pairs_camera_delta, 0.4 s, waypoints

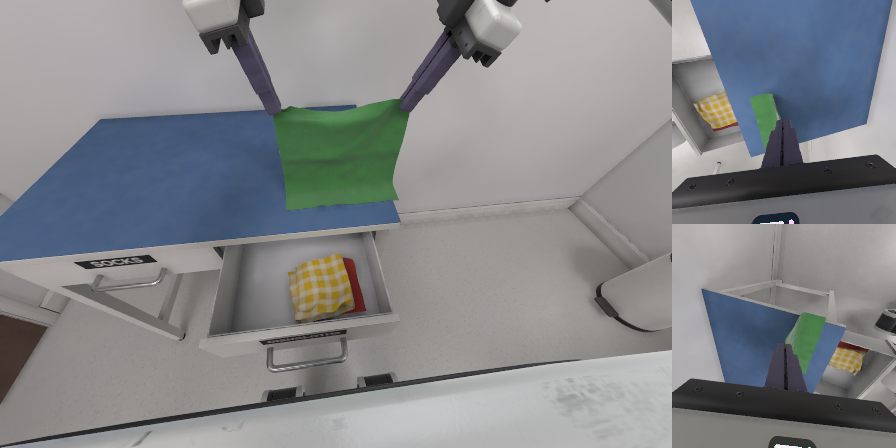R 133 -226 423, -35 37 86, 12 93 -35, 2. L -111 -209 399, 17 42 89, -12 -89 44, 1. Base. Head -7 52. Camera 1148, 0 -62 -78

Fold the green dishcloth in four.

R: position x=-3 y=-6 z=+33 rotation rx=+0.2 ry=+0.0 rz=+0.0 grip=+1 | L: position x=-3 y=-7 z=+32 rotation rx=+0.2 ry=+0.0 rz=+0.0 grip=+2 | base forward=+0 left=+0 turn_left=+0.0
